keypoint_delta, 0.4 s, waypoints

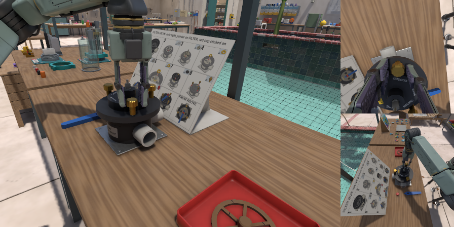R -84 185 448, 0 100 0, -93 0 -36, 36. Camera 331, 1 45 89, 100 -3 0

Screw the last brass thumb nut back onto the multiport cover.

R500499499482501499516501503
